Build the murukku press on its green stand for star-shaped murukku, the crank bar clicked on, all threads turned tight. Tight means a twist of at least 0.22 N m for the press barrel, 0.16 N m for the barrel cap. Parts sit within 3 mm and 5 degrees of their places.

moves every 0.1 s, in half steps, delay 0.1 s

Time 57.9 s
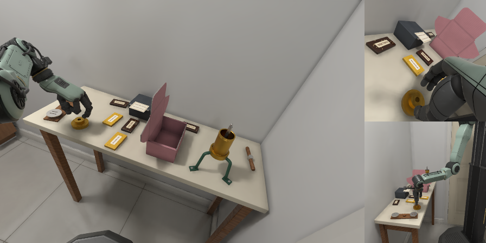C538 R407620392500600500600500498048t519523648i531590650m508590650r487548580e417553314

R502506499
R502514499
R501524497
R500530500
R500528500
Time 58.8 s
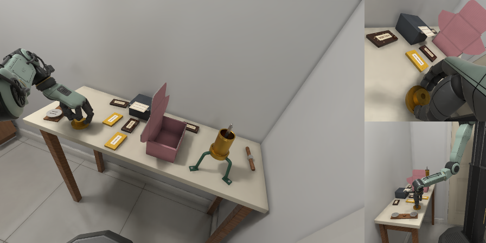C538 R407629392500600500600500498044t519525649i531588650m508588650r487548580e416552315

Rt500501500i500499500m500499500
Rt501507498i499498499m499498498r500500498
Rt502515496i499494498m499495497r500500496
Rt502521494i499490497m499491496
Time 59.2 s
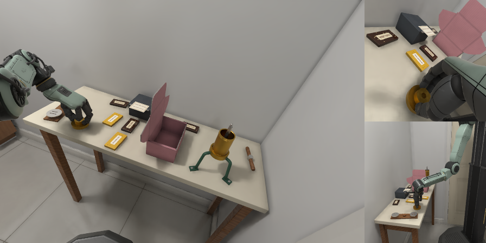C538 R407629392500600500600500498033t519530649i531582650m508583650r487549579e416552315

Rt502519495r500500496
Rt502520494i499489497m500490497r500500497
Rt502520495r500500497
Rr500501497
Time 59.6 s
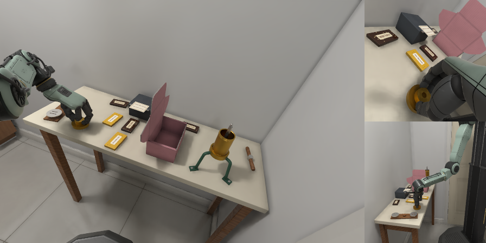C538 R407629392500600500600500498030t519533648i531582649m508581649r487549574e416552315

Rr500501497
hold
R500496500r500501497
R500492500
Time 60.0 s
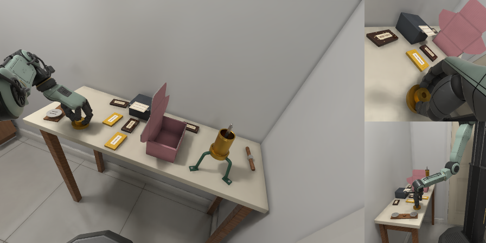C538 R407629392500600500600500498030t520533648i531581649m508581649r487550571e416552315

R500484500
R502476499t501520494r500501498
R504466498
R509452500500498500500
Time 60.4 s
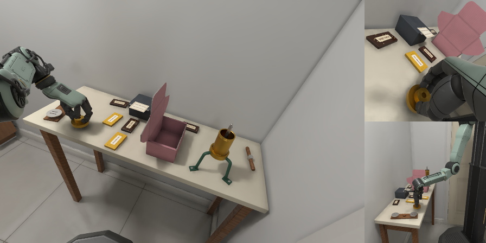C538 R407626392500600500600500498030t519533648i531581649m508581649r487551568e417553314

R520434504500494500500
R533420505500492500500
R547410503500486500500
R563402502500478500500
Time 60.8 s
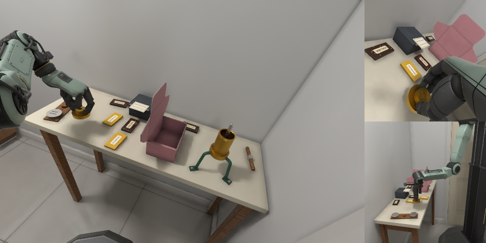C538 R412612393500600500600500502030t519533648i531581649m508581649r487551567e420554311

R572404500499470498500
R580408497499466498500
R585412494500462500500
R589418493502460499500
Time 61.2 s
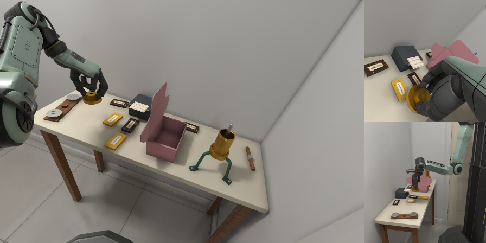C538 R428591393499600500597501524030t519533648i531581649m508581649r487551567e426557303

R594424488501460497500
R595430486501462497500
R592440485501464497500
R587450483499466498500
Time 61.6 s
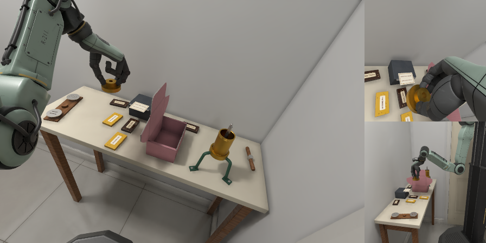C538 R448574390499600500585501552030t519533648i531581649m508581649r487551567e432558296

R581454481499468498500
R579460480501470497500
R577464481501472497500
R576468479501472497500
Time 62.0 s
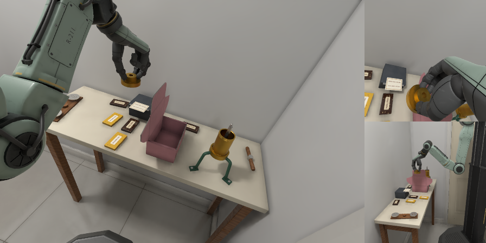C538 R467564386499600500570501572030t519533648i531581649m508581649r487551567e436558294

R578472478501474497500
R580474477499474498500
R579476475499472498500
R580480473500472500500
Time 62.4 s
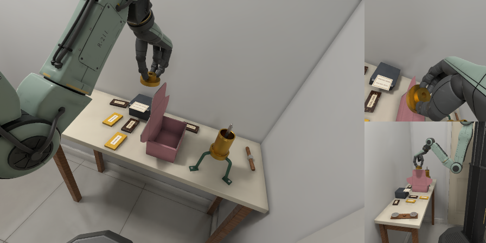C538 R485558381500600500553500585030t519533648i531581649m508581649r487551567e441558298

R583482471500472500500
R589484469499470498500
R592488465499468498500
R599494462500466500500
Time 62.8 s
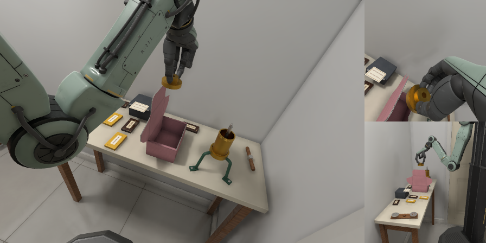C538 R504554375500600500532500595030t519533648i531581649m508581649r487551567e453555302

R610498457498462501500
R617504453497462499500
R618512451499466498500
R608520453500472500500
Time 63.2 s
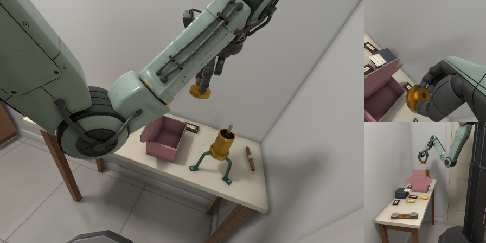C538 R528554365500600500503500600030t519533648i531581649m508582649r487551567e472549304

R596526459500480500500
R577530467499488498500
R555530475498494496500
R535528484
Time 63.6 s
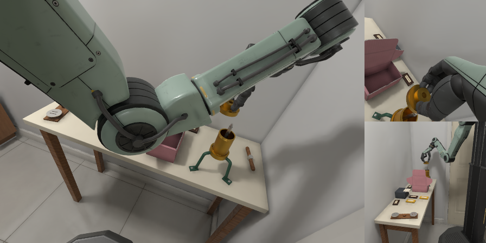C538 R550560356499600500486500599030t519533648i531581649m508582649r487551567e487542302

R518524492501500497500
R506518495
R502512499
R500508500
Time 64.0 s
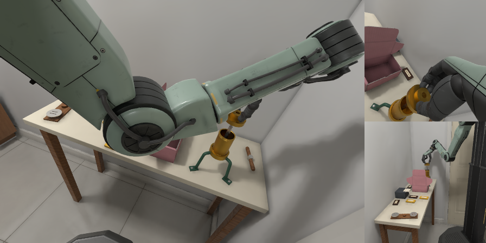C538 R555566354500600500485500599030t519533648i531581649m508581649r487551567e489541301

hold
hold
R498498501500498500500
hold
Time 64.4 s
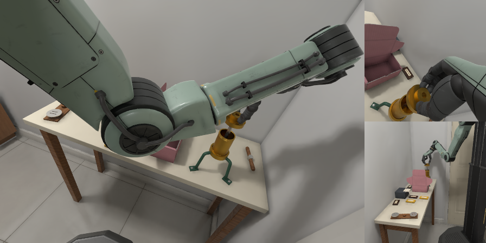C538 R555567354500600500485500599030t519533648i531581649m508581649r487551567e488541301

hold
R498504501
R498514501
R498524501
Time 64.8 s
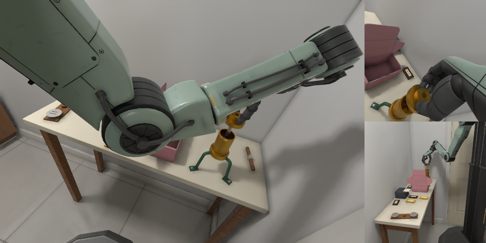C538 R555568354500600500484500599030t519533648i531581649m508581649r487551567e488541301

R500526500
R499524498
R499518498
R500510500
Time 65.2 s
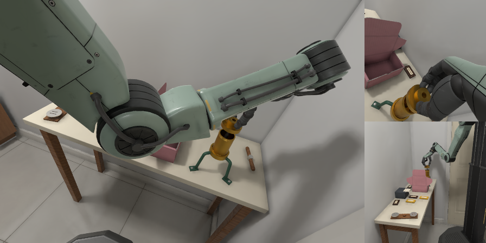C538 R555574354500600500484500599030t519533648i531581649m508581649r487551567e487542300

R500506500
R498502501
hold
hold
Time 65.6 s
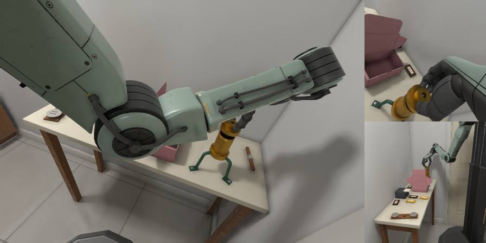C538 R555576354500600500484500599030t519533648i531581649m508581649r487551567e486542300

hold
R499504498
R499512498
R500520500
R500524500
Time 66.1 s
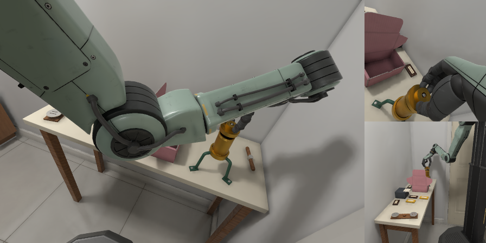C538 R555578354500600500484500599030t519533648i531581649m508581649r487551567e486543300

R498522501
R498516501
R500508500
R500504500500504500500
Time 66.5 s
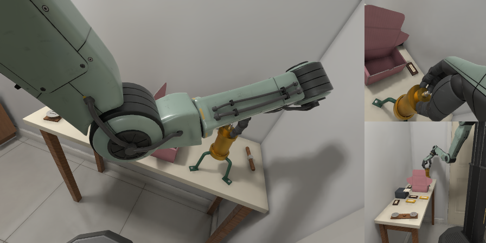C538 R555582354500600500484500599030t519532648i531581649m508581649r487551567e485543300

R499504498500520500500
R499504498500540500500
R498506501500556500500
R498504501500562500500
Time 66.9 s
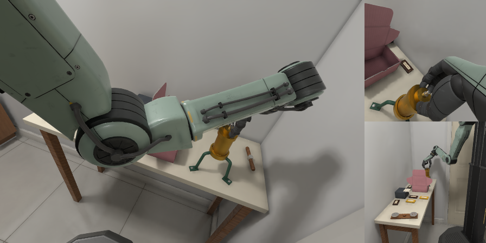C538 R555582354500600500506500600029t518533648i531581649m508581649r487551567e481546298

R499504498500564500500t503521494i498489498m500491498
R500506500500564500500
R500504500498560501500
R500504500498558501500
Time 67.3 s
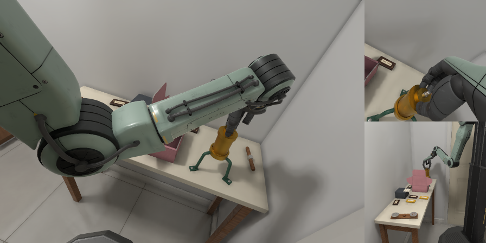C538 R555582354500600501551500586029t518532648i531581650m508581649r487551567e469552297

R498506501499550498500
R497506499499540498500
R499504498500524500500
hold
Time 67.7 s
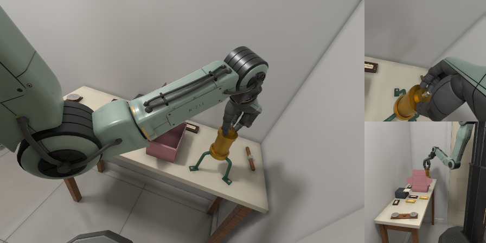C538 R555582354500600501577499564029t518532648i531581650m508581650r487551567e461554297

hold
R500502500498500501500t503516496i498492498m500493498
R500500500t501505499i499497499m500498499
Rt500499500i500501500m500501500
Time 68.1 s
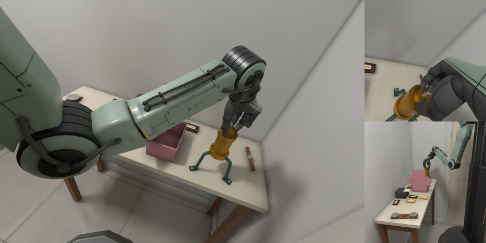C538 R555582354500600500578500563030t518532648i530581650m508581650r487551567e461554297

R499500498
Ri500501500m500501500
Rt500499500i500501500m500501500
Rt500497500i500502500m500503500
Ri500502500
Rt500498500
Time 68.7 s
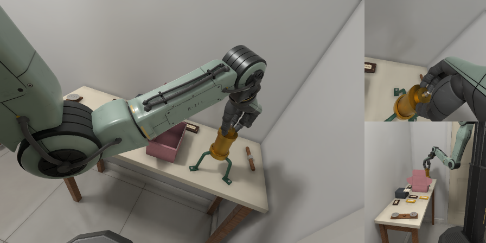C538 R555582354500600500578500563035t518530648i531584650m508584650r487551567e461554297

Rt500499500i500502500r500499503
R500502500t501495500i500505500m500504500r500499506
R497502503t501491500i500508500m500507500r500499508
R484502523t501489501i500510500m500510500r500499507
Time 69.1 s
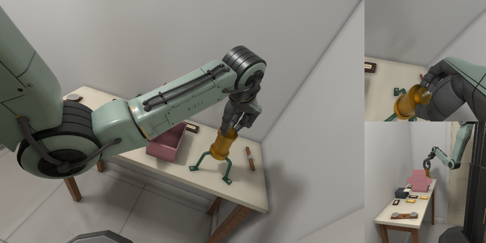C538 R555583354500600500578500563043t519526648i531588650m508588650r487550571e461554297

R479502545t501489501i500510500m500510500r500499506
R497508561m500508500r500499504
R525516565500498500500r500499503
R553516549500494500500m500501500
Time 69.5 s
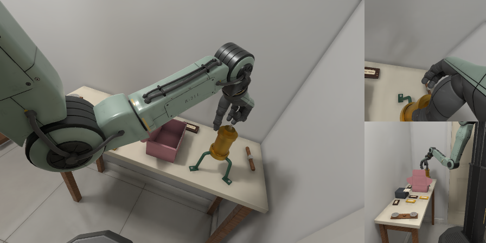C538 R553584364500600500578500563066t520514649i531599650m508599650r487549579e461554300

R570512523500488500500
R571506496502484499500
R562506472502484499500t490501499
R540506449501484497500t486496499
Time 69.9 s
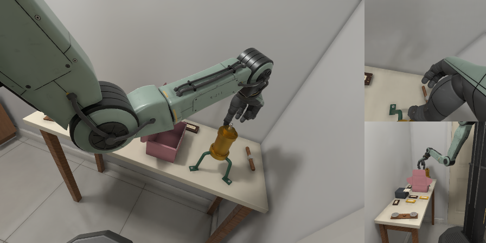C538 R566586370499600500572501569061t529519649i531599650m508600650r487548580e473548306

R515504432501484497500t487490499
R479504435500484500500t492486500
R453504449500484500500t497486500
R437502473500484500500t502490500
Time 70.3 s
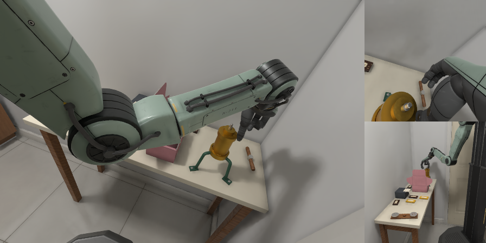C538 R568586357500600500564500577067t512514648i531599650m508600650r487548580e476548301

R433502497500484500500t505494500
R441502525500484500500t506498500
R453502546501486502500t506502501
R474500560499486503500t505504501
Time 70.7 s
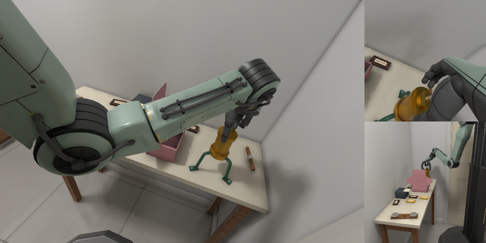C538 R554587358501600500554500584076t516504648i531599650m508600650r487548580e466552297

R499500566500484500500t504507501
R526500558500484500500t501510501
R549500541501484502500t497512500
R563500513502484499500t493510500
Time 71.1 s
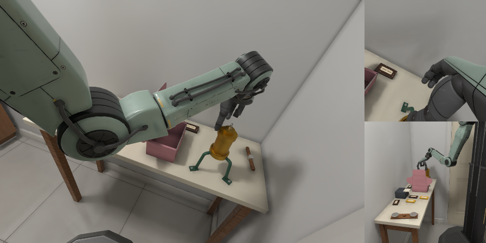C538 R555587371500600499544501590072t528508649i531599650m508600650r487548580e471550303

R565502484502484499500t489506500
R550502455502484499500t488498500
R528502437502484499500t491493500
R497502431500484500500t495488500
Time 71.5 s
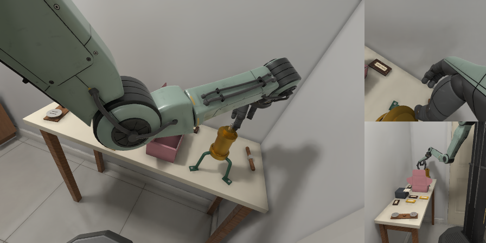C538 R567587368500600500533500594056t517524648i531599650m508600650r487548580e482544305

R469500437500486500500t499488500
R447500456500486500500t502489500
R436502474500486500500t506501501i500498500m500498500
R456504485t506501501i500495500m500495500
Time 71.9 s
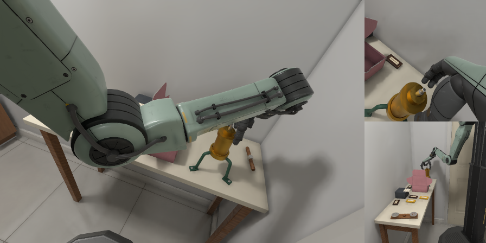C538 R559587356500600500522500598070t514510648i531599650m508600650r487548580e479547299

R485506491498498501500
R500504496t502499500i500495500m500495500
R503504497499504503500t501504500i500499500m500498500
R501502497500522500500t501512499i499495499m500495499r500500497
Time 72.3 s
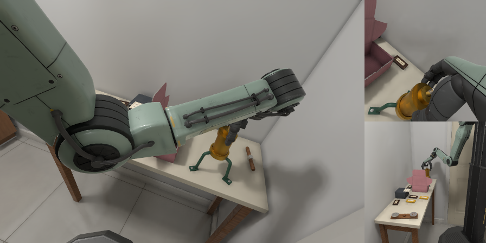C538 R555588354500600500520500598065t519512649i531596650m508597650r487548580e474549297

R498500496500542500500t501520498i499492499m500492498r500500496
R497498499500556500500t502523497i499488499m500489498
R500500500500564500500t502521497m499488497r500500496
R500498500500566500500t503522497i498485499m499486497
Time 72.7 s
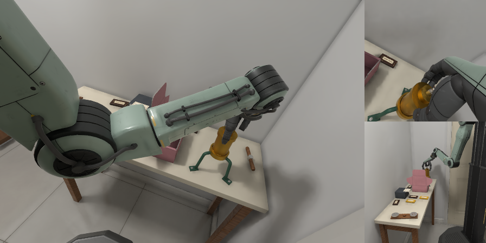C538 R555588354500600500551500586060t518517649i531596650m508597650r487548576e467552296

R500498500499564498500i498486498r500500497
R500500500499562498500m500486497r500501497
R499498498499560498500r500501497
R497498499500560500500
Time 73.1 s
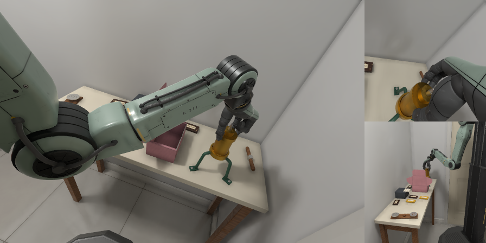C538 R555588354500600500585500552060t519517649i531596650m508596650r487549572e459555296

R498498501500560500500t501523496r500501497
R498498501497560499500
R498498501497560499500
R498498501500556500500r500502499
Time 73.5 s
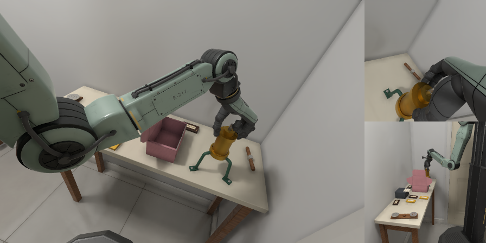C538 R555588354500600500600500509060t520517649i531596650m508596650r487550568e457555299

R500498500500548500500
R499498498499528498500
hold
R497498499498502501500
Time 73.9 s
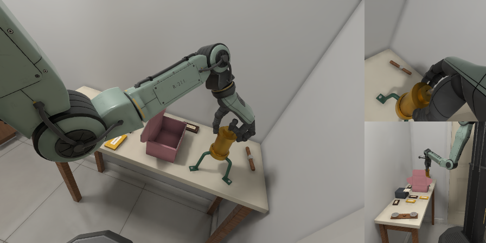C538 R555588354501600500598499481060t519516649i531596650m508596650r487552568e459554304

hold
hold
R498498501500516500500t501526496i498485498m500486497
R498498501500534500500t501529495i498484498m500485497
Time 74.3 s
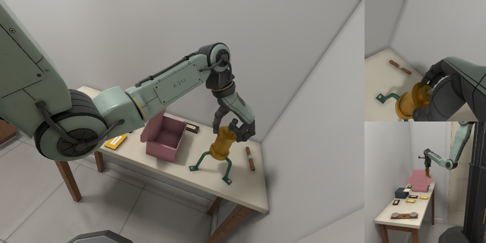C538 R555588354500600500598500478060t520516649i531596650m508596650r487552568e459553304

R498498501500548500500i498483498
R500498500500556500500m500484496
R500498500500560500500
R497498499498560501500t505529495
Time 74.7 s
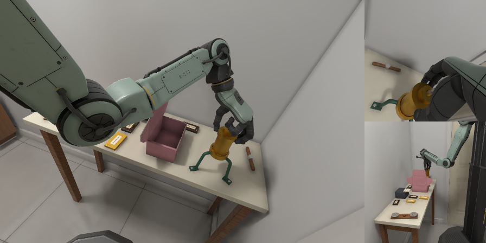C538 R555588355500600500583500444060t516517648i532595650m509596650r487552568e464550311

R497498499498554501500
R497498499501544502500
R497498499501526502500t509529495
hold
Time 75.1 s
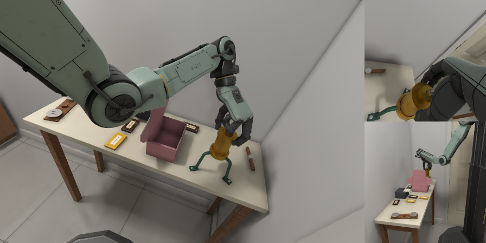C538 R555588354500600500558500418059t512517648i533595650m509596650r487552568e471545319

R497498499500504500500t513529495
hold
Rt514529495m499484496
Rt510522497i497487498m499488497
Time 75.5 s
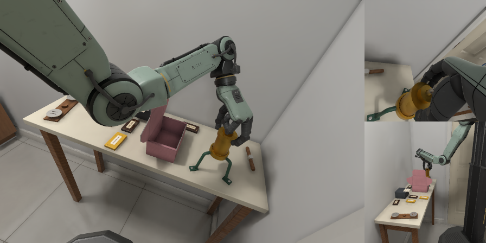C538 R555588354500600500557500418059t514517648i532595650m509595650r487552568e471545319

Rt502508500i499496500m500496500
Rt498500500i501500500m500501500
Rt499500500i501500500m500501500
Rt500499500i500501500m500501500
Rm500501500
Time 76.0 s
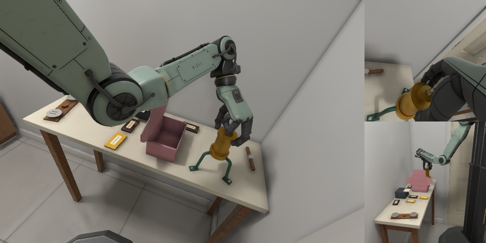C538 R555588354500600500556500417062t513515648i533597650m509597650r487552568e472544319

Rt501497500i500503500m500503500
Rm500503500
R500498500i500503500m500503500
R500490500t502496500i499503500m500504500r500498504
R500478500500496500500t504497500i498502500m500502500r500499506
